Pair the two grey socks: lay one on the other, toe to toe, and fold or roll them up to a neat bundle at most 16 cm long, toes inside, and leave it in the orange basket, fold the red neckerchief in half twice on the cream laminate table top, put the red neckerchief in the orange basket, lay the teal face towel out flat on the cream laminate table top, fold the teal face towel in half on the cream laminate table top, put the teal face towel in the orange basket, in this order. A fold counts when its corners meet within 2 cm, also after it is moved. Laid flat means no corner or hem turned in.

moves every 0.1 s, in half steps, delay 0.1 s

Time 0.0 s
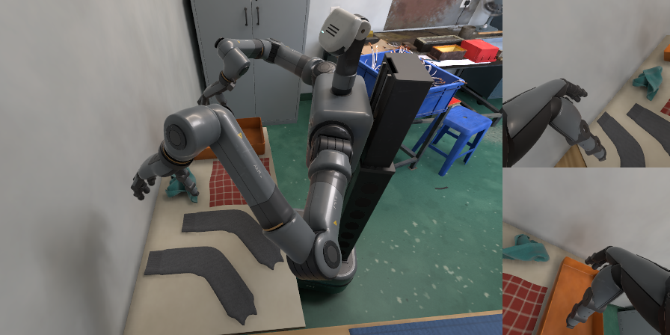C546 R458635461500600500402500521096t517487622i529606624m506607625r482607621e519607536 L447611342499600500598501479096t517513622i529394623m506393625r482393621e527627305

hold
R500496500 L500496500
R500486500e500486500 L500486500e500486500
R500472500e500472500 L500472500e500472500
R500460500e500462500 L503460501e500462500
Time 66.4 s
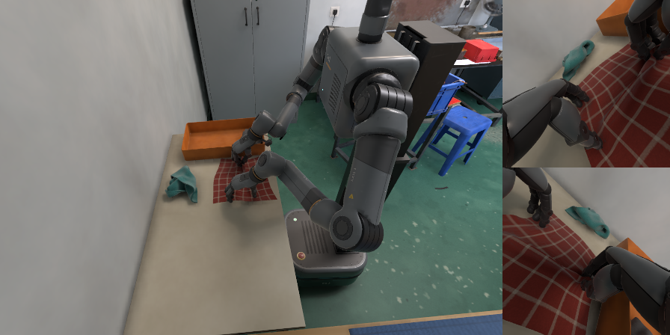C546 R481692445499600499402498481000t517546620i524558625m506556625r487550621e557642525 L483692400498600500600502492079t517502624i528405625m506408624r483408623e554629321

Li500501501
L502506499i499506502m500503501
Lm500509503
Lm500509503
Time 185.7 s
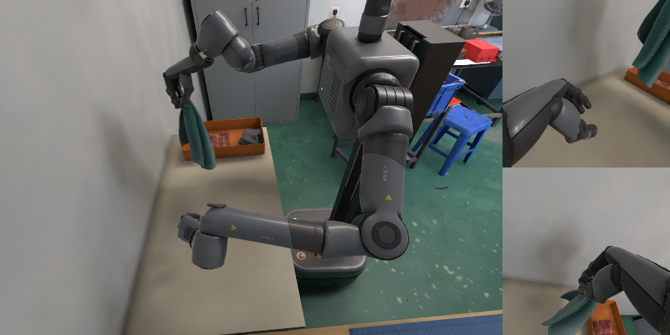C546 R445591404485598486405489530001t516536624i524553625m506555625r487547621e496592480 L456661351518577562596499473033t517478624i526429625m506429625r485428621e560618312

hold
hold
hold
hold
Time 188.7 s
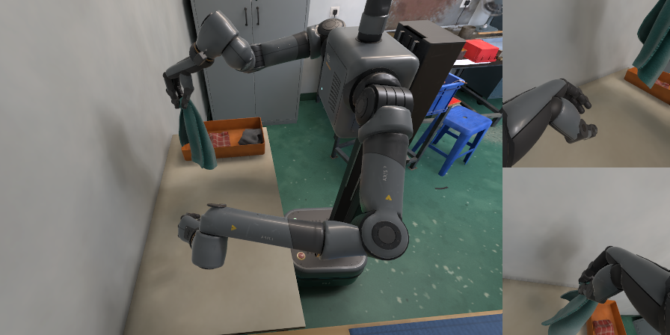C546 R445591404485598486405489530001t516536624i524553625m506555625r487547621e496592480 L456661351518577562596499473033t517478624i526429625m506429625r485428621e560618312

L503492519517492508500
L503490524521488511500m500499500
L504486528522486512500
L503486531525486513500
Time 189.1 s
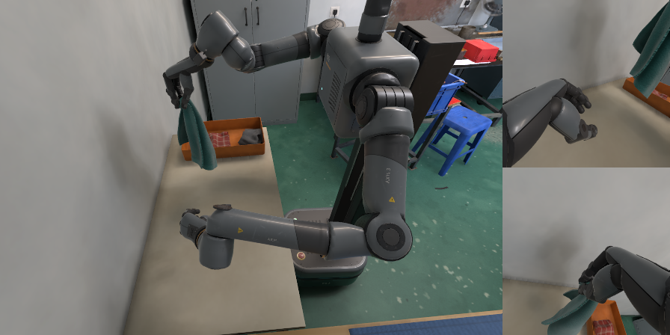C546 R445591404485598486405489530001t516536624i524553625m506555625r487547621e496592480 L456659355510570571597507479035t517479624i526428625m506428625r485427621e564622313

R501500502 L504484533527486513500
L504486533527486513500
L504486533527486513500
L504486533526486515500
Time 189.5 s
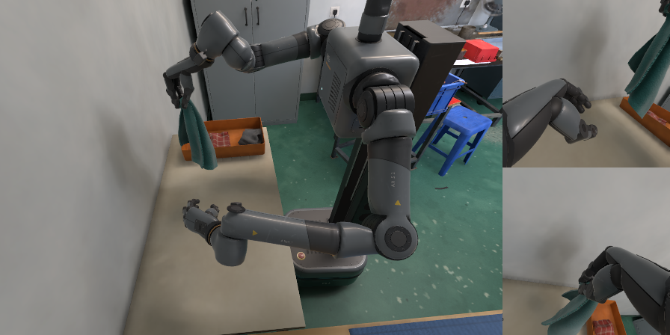C546 R445591404485598486405489530001t516536624i524553625m506555625r487547621e496592480 L456656361498558582598518490035t517479624i526428625m506427625r485427621e571629318

L504488533526486515500
L502488534527486513500
L504486536527488513500
L504486536526488515500
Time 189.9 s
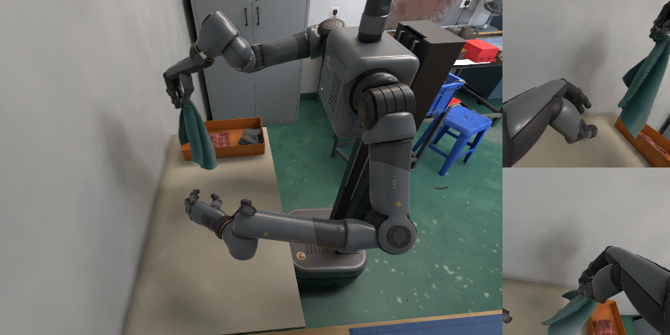C546 R445591404485598486405489530001t516536624i524553625m506555625r487547621e496592480 L457652369482537591595530507035t517479624i526428625m506427625r485427621e577637326

L502488534526486515500
L504488536526486512500
L502486537526486512500
L500488538525488513500
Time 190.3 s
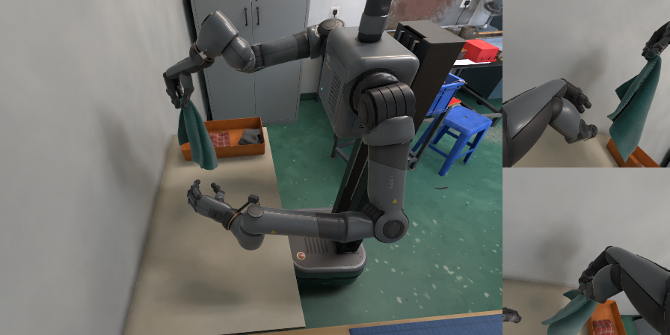C546 R445591404485598486405489530001t516536624i524553625m506555625r487547621e496592480 L457648377470517594590536522035t517479624i526428625m506427625r485427621e582646338

L497490537519490512500
L493492538514492508500e500516540
L490494540509496504500
L487498539506498501500
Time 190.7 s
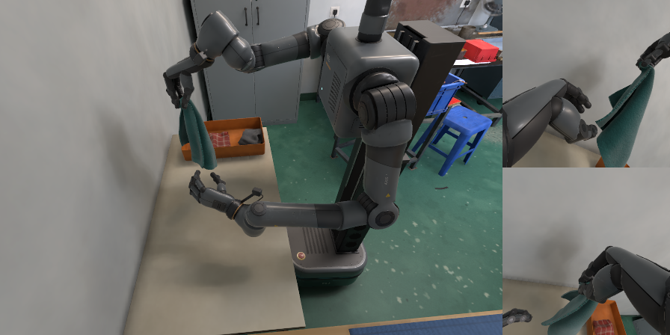C546 R445591404485598486405489530001t516536624i524553625m506555625r487547621e496592480 L456646385462500592585539535035t517479624i526428625m506427625r485427621e583651351

L485498540
L484498538
L487498536
L489500528
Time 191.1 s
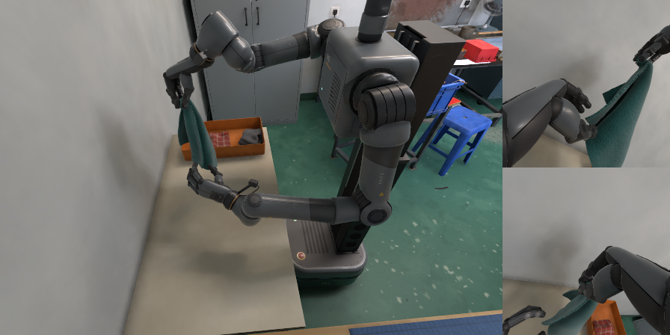C546 R445591404485598486405489530001t516536624i524553625m506555625r487547621e496592480 L453645393461498592585539537035t517479624i526428625m506427625r485427621e580653354

L493500516
hold
hold
hold
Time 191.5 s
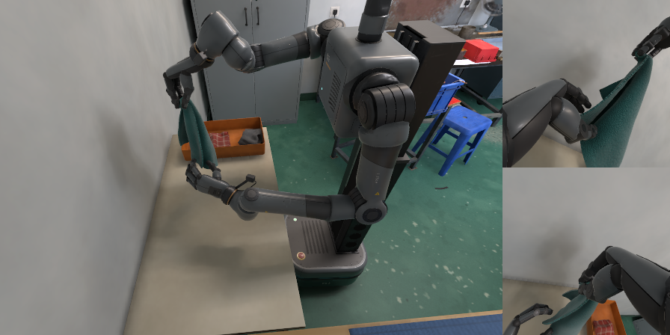C546 R445591404485598486405489530001t516536624i524553625m506555625r487547621e496592480 L451645397461498592585539537035t517479624i526428625m506427625r485427621e578653355

hold
hold
Lt500495500i499506500m500505500r501506500
hold
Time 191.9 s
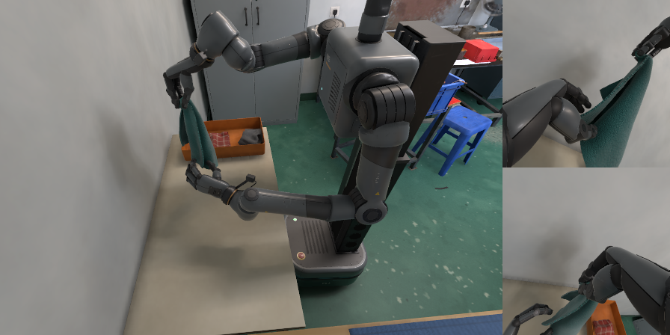C546 R445591404485598486405489530001t516536624i524553625m506555625r487547621e496592480 L451645397461498592585539537035t517479624i526428625m506427625r485427621e578653355

Lt500495500i499506500m500505500
Lt500496500i499507500m500506500r501506500
Lt500496500i499506500m500505500r501506500
Li499507500m500506500r501506500
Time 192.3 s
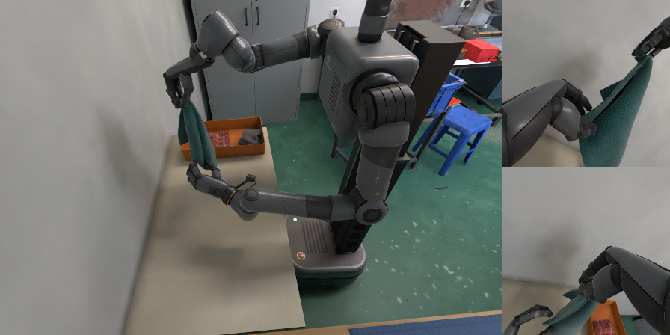C546 R445591404485598486405489530001t516536624i524553625m506555625r487547621e496592480 L451645397461498592585539537023t517473624i525435625m506433625r486433621e578653355

Lt500496500i499507500m500506500r501506500
Lt500496500i499507500m500506500r501506500
Lt500495500i499507499m500506500r501506500
Lt500495500i499508499m500506500r501506499
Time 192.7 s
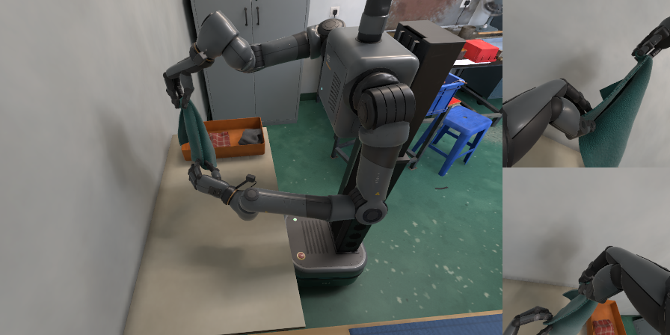C546 R445591404485598486405489530001t516536624i524553625m506555625r487547621e496592480 L451645397461498592585539537012t517470624i524442625m506440625r486440621e578653355

Lt500495500i499507499m500506500r501506499
Lt500495500m500506500r501506500
Lt500494500m500506500
Lt500492499m500505499r500504500
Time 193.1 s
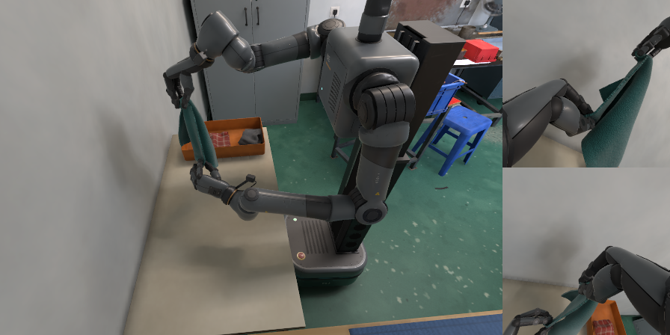C546 R445591404485598486405489530001t516536624i524553625m506555625r487547621e496592480 L451645397461498592585539537002t517466624i524448625m506447625r487448621e578653355

Lt501485495i499510496m500504497
Lt503472489i499518492m500508495
Lt506462481i498525488m500512493
hold
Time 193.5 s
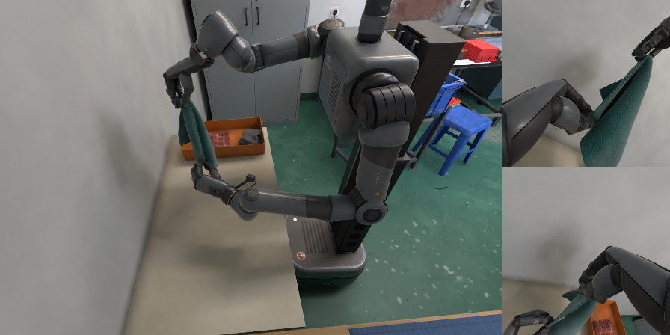C546 R445591404485598486405489530001t516536624i524553625m506555625r487547621e496592480 L451645397461498592585539537000t516464624i524448625m506450625r487452621e578653355

Lt506464482
hold
hold
hold
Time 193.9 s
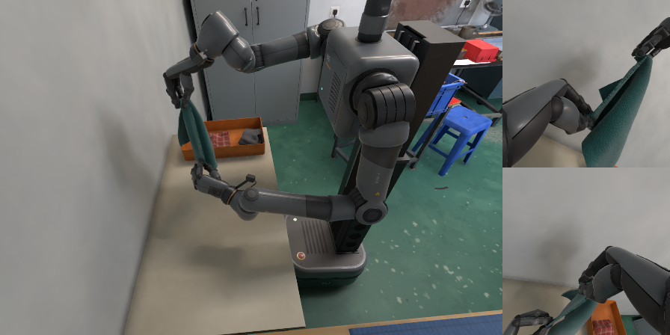C546 R445591404485598486405489530001t516536624i524553625m506555625r487547621e496593480 L451645397461498592585539537000t514462624i524449625m506451624r487452621e578653355

hold
hold
hold
hold
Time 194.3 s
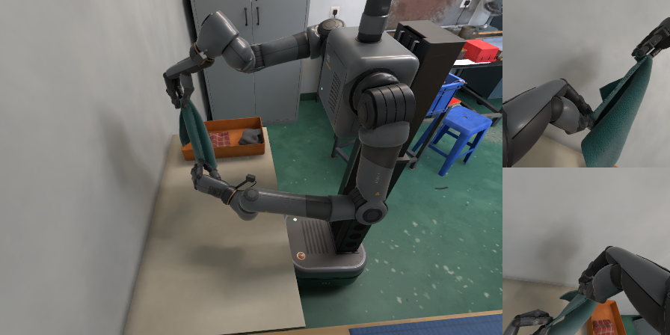C546 R445591404485598486405489530001t516536624i524553625m506555625r487547621e496593480 L451645397461498592585539537000t514462624i524449625m506451624r487452621e578653355

hold
hold
hold
hold
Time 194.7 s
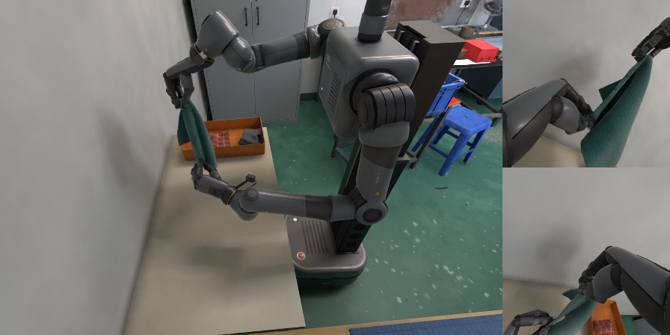C546 R445591404485598486405489530001t516536624i524553625m506555625r487547621e496593480 L451645397461498592585539537000t514462624i524449625m506451624r487452621e578653355

hold
hold
hold
hold
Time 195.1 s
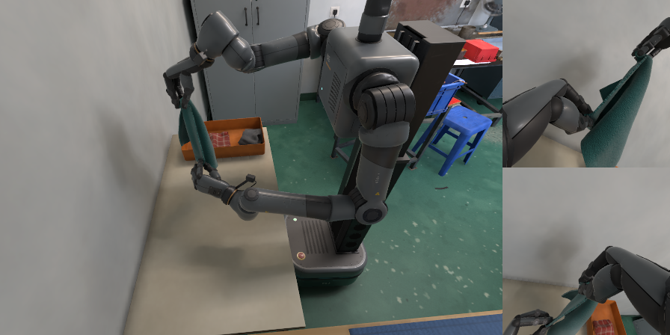C546 R445591404485598486405489530001t516536624i524553625m506555625r487547621e496593480 L451645397461498592585539537000t514462624i524449625m506451624r487452621e578653355

hold
hold
hold
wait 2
R499500506500498500500 L500496496494500499500
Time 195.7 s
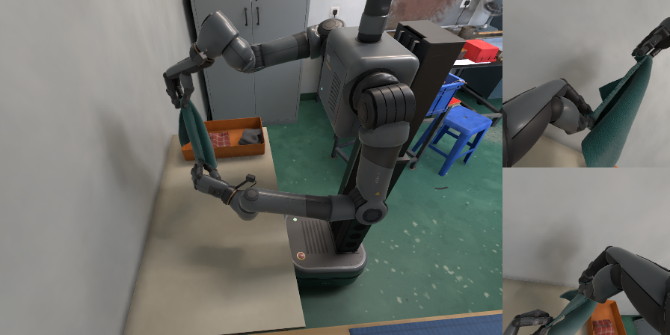C546 R445591404485598486405489530001t516536624i524553625m506555625r487547621e496593480 L451645397461498592585539537000t514462624i524449625m506451624r487452621e578653355

R497502514500494500500 L498492489488500496500
R495504522497492499500 L495488482480502494500
R494506528497490499500 L495484477474502493500
R493506530496488500500 L494480475470502490500
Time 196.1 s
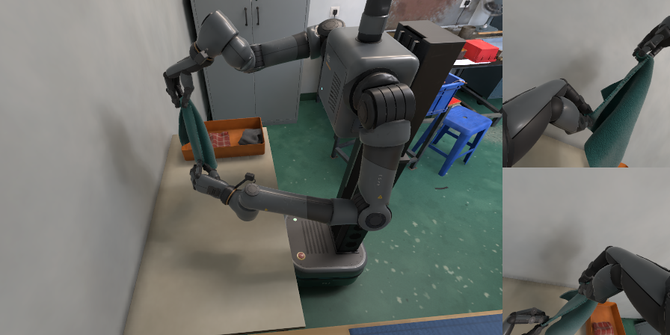C546 R445591405485598485404489528001t516536624i524553625m506555625r487547621e496594483 L451644395461504592586539534000t514462624i524449625m506451624r487452621e578650346

R493508530496488500500e506514543 L494480475470502490500e463396358
R494508525497488499500 L496482479476502492500e474424410
R496506519497490499500 L497484483480500494500e497478476
R496506517497492499500 L498484489482500495500
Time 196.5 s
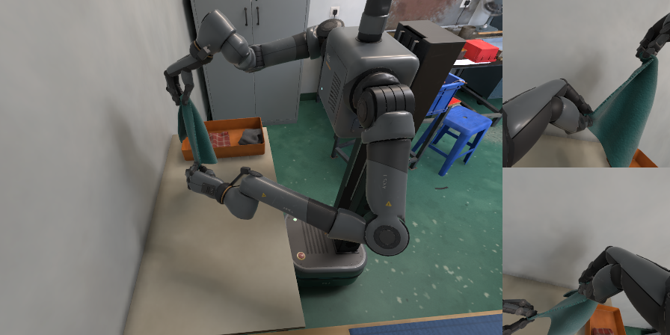C546 R443593412487597481402490519001t517536624i524553625m506555625r487547621e497597491 L450641390464528589589539523000t514462624i524449625m506451624r487452621e572634322

R496508519497492499500 L496482486481500493500
R495512522497490499500 L494478483475500490500
R494514525497488499500 L492474479470502490500
R493516526496486500500 L493472481470502490500
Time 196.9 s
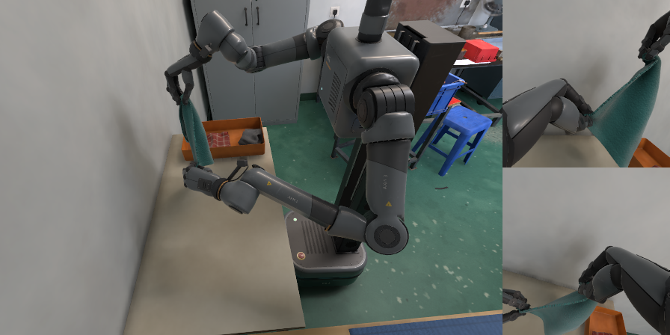C546 R442595416488597478401491512001t517536624i524553625m506555625r487547621e499600496 L449637387467543584591537517000t514462624i524449625m506451624r487452621e573636325

R493518523494486499500 L492472484469502489500
R495518522494488499500 L491470486469502489500
R496520519497488499500 L491468486470502490500
R495520518497486499500 L493468488470500490500
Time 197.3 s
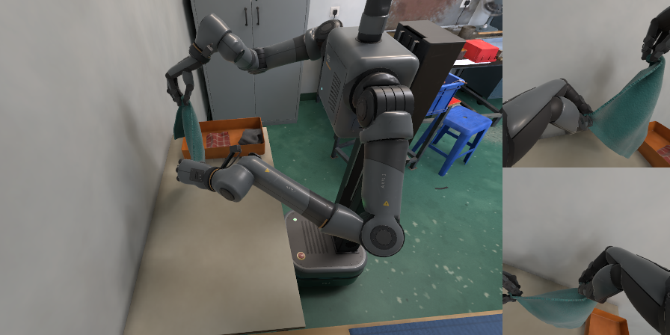C546 R441599421491596474400492503001t517536624i524553625m506555625r487547621e502605503 L447632383472563572594533507000t514462624i524449625m506451624r487452621e567632321

R495520518496486500500 L491466489470502490500
R495522518496488500500 L491466494469502489500
R495522515496488500500 L491468496469502489500
R496522512496486500500i498477489 L491468496470502490500
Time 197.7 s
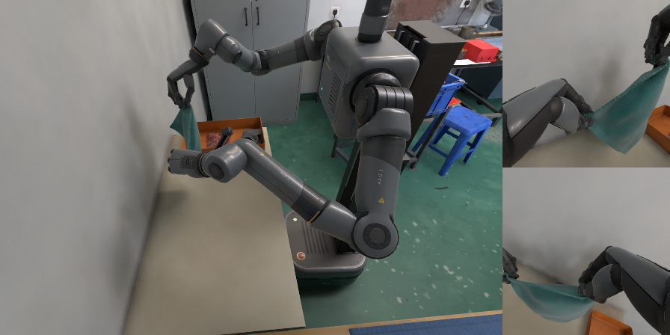C546 R440603424494595470401491493001t518536624i524553625m506555625r487547621e505609508 L446626380478580556596526500000t514462624i524450625m506451624r487452621e558623316

R496524509496486498500 L489466498470502490500
R495524508496486498500 L491466501469502489500
R494524509496488500500 L491466501469502489500
R495524508496488500500 L489466502470502490500
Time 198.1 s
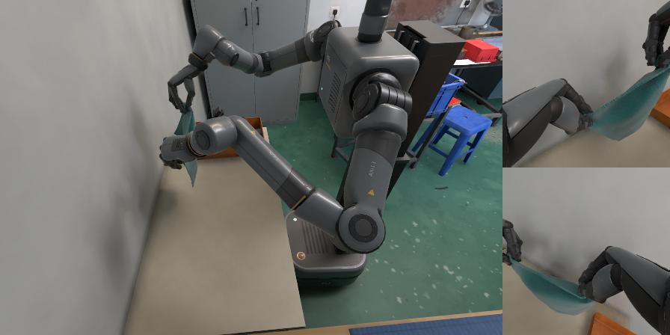C546 R439608426498594467402492484001t518536624i524553625m506554625r487547621e508612512 L444619379486592537598518494000t514462624i524450625m506451624r487452621e546613313

R497520507497490499500 L492470503476502492500
R498514504497492499500 L496478500482502495500
R498508501498494501500 L497488499489500498500
hold
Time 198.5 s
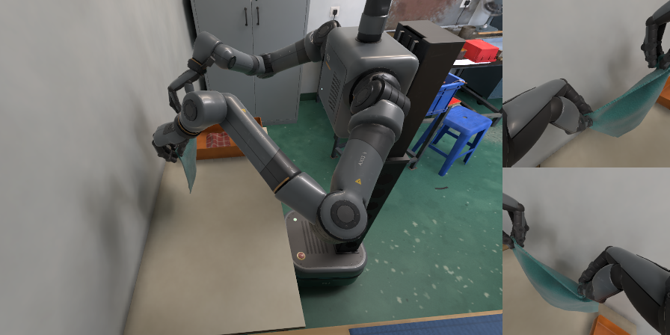C546 R438613427500593464403491477001t518536624i524553625m506554625r487547621e511615514 L442614379492598520599510490000t514462624i524450625m506451624r487452621e537606315

hold
hold
R501500502 L500498500
hold
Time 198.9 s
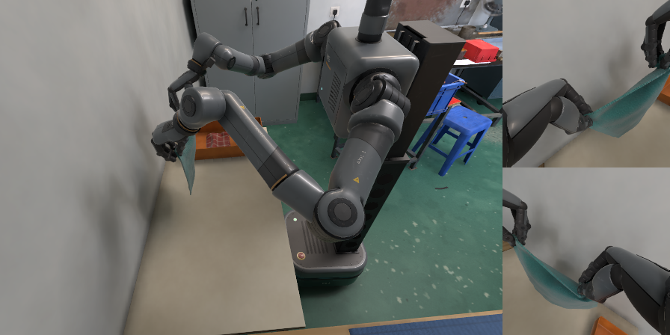C546 R438613427500593464404491475001t518536624i524553625m506554625r487547621e511615514 L442613378492598518599510490000t514462624i524450625m506451624r487452621e536605315

hold
hold
hold
hold
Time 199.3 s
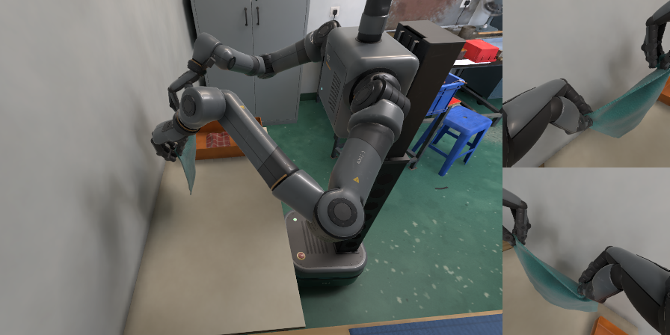C546 R438613427500593464404491475001t518536624i524553625m506554625r487547621e511615514 L442613378492598518599510490000t514462624i524450625m506451624r487452621e536605315

hold
hold
hold
hold
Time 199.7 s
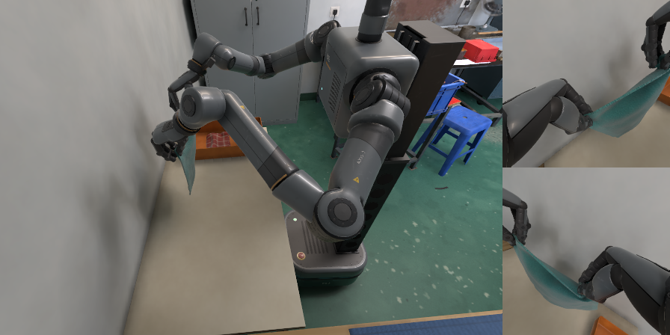C546 R438613427500593464404491476001t518536624i524553625m506554625r487547621e511615514 L442613378492598518599510490000t514462624i524450625m506451624r487452621e536605315

hold
hold
hold
hold
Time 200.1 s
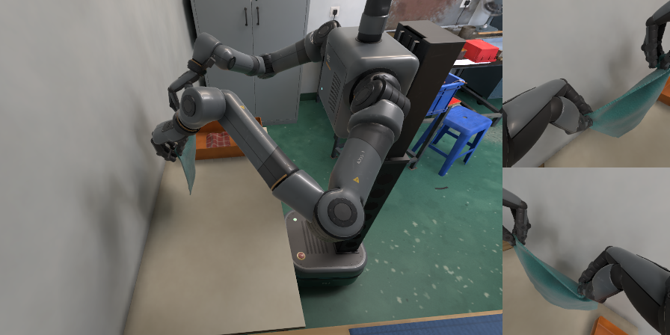C546 R438613427500593464403491476001t518536624i524553625m506554625r487547621e511615514 L442613378492598518599510490000t514462624i524450625m506451624r487452621e536605315

hold
hold
hold
hold
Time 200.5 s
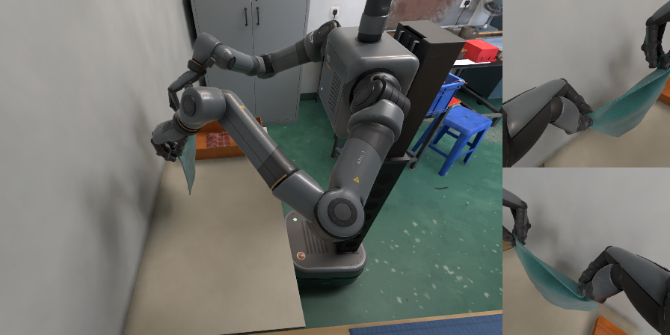C546 R438613427500593464404491476001t518536624i524553626m506554625r487547621e511615514 L442613378492598518599510490000t514462624i524450625m506451624r487452621e536605315

Rt504535483i498478490m500489495r500501500
Rt502523490i499488494m500497497r499507501
Rt499501498i501508500m500509499r499515501
Rt499487499i502518499m500512499r498519501
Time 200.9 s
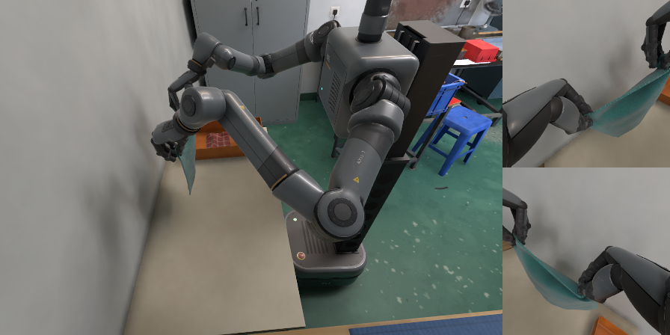C546 R438613427500593464404491476001t518536624i524553626m506554625r487548621e511615514 L442613378492598518599510490000t514462624i524450625m506451624r487452621e536605315

Rt499483500i502518499m500515500r498519500
Rt499482501i501515499m500513501r499511499 Lm500510495
Rt499492501i501505500m500507501r499506499
Rt500499500m500502500
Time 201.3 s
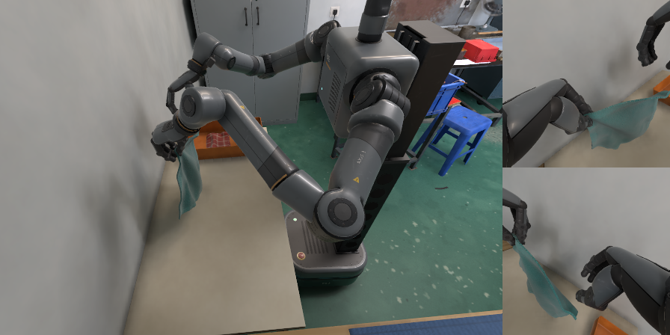C546 R438613427500593464404491475032t517522623i526571624m506570624r485570621e511615514 L442613378492598518599510490000t514462624i524450625m506451624r487452621e536605315

Rt500502500m500499500
Ri500499500
hold
hold
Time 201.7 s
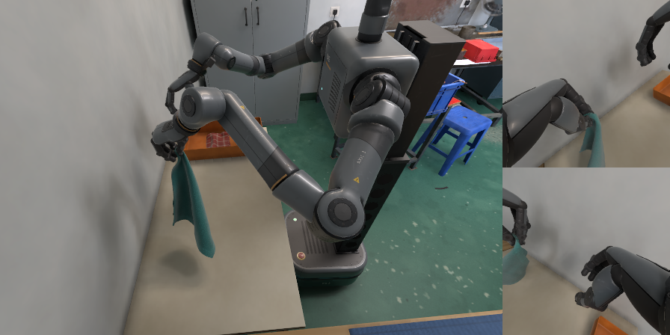C546 R438613427500593464404491475034t517521624i526572625m506572625r485572621e511615514 L442613378492598518599510490000t514462624i524450625m506451624r487452621e536605315

hold
hold
R499500503 L501498502
R501500516 L500492504500498500500
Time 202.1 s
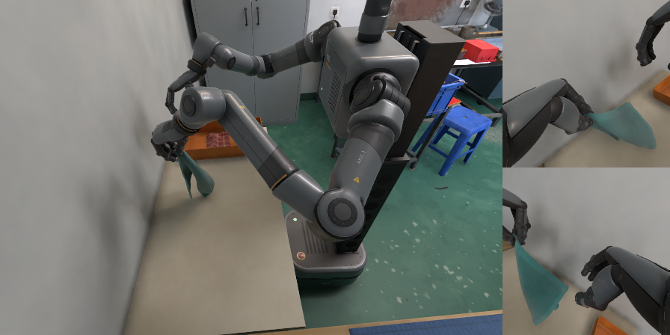C546 R438613427500593464404491475034t517521624i526572625m506572625r485572621e511615514 L442613378492598518599510490000t514462624i524450625m506451624r487452621e536605315

R500502533 L500484507500494500500
R499506555499500498500e522498538 L500472512500488500500
R501518568495498496500 L500462519500482500500
R510548560487492491500 L499450524498478501500
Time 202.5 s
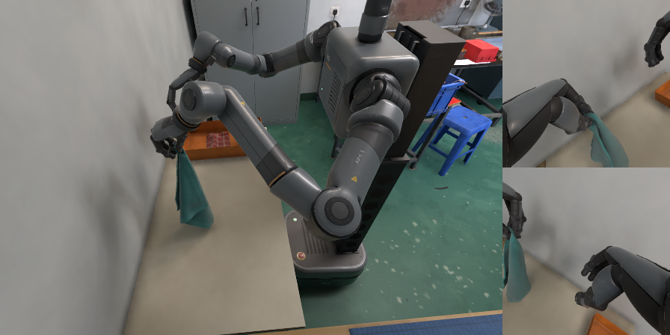C546 R438614434500593464404491475034t517521624i526572625m506572625r485572621e514615519 L442610379491598518599510495000t514462624i524450625m506451624r487452621e534604316

R519578542480486487500 L499446524498478501500
R525592524475484483500 L497448521500478500500
R526594512475486483500 L497452518500478500500
R525586506479486485500 L499458517500482500500
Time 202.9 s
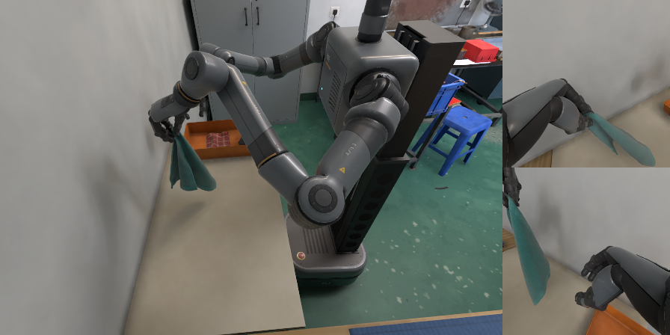C546 R442628443512587453405496468034t517521624i526572625m506572625r485572621e525622526 L442599384488598516599510511000t514462624i524450625m506452624r487452621e526600320

R522574505483488487500 L500464514500484500500
R517554504486492490500 L500474512498488501500
R511536502491494494500 L500484507498492501500
L501492502
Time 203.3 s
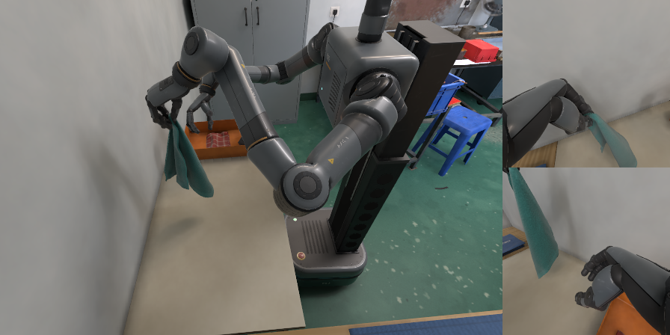C546 R446643444524579443408500461034t517521624i526572625m506572625r485572621e533629527 L441592387486598515597510522000t514462624i524450625m506452624r487452621e520596324

R500504500499500498500
hold
R500500500500500500500
R500498500
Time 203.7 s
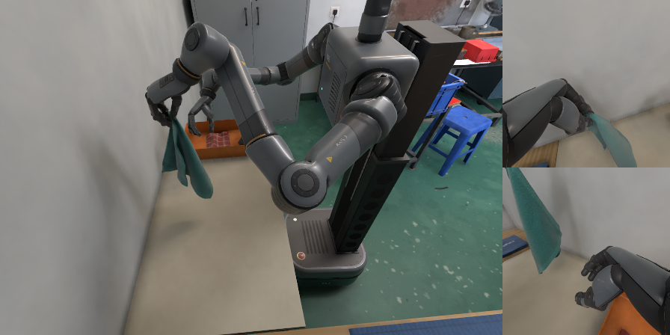C546 R447646444527577442409501459034t517521624i526572625m506572625r485572621e533630526 L441590388486598514596511524000t514461624i524450625m506452624r487452621e519595325

hold
hold
hold
hold
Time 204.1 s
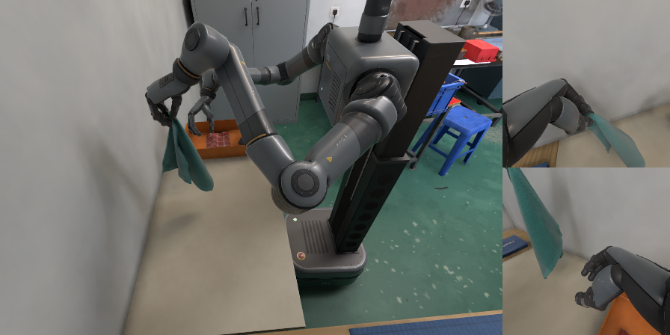C546 R447646444527577442409500459034t517521624i526572625m506572625r485572621e533630526 L441590388486598514596511524000t514461624i524450625m506452624r487452621e519595325

hold
hold
hold
hold
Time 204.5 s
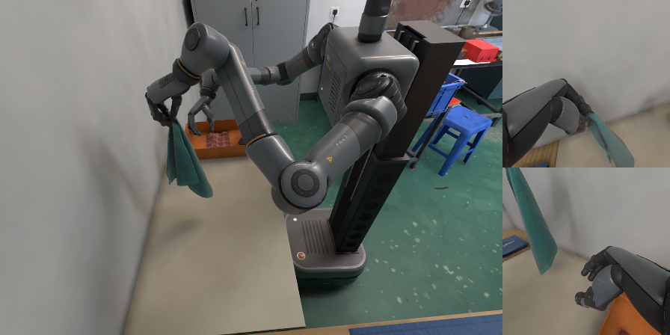C546 R447645444526577442409500459034t517521624i526572625m506572625r485572621e533630526 L441590388486598514596511524000t514461624i524450625m506452624r487452621e519595325

hold
hold
hold
hold
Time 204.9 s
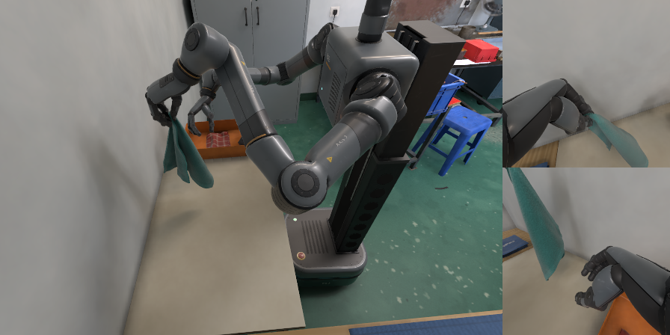C546 R447645444526577442409500459034t517521624i526572625m506572625r485572621e533630526 L441590388486598514596511524000t514461624i524450625m506452624r487452621e519595325

hold
hold
hold
hold
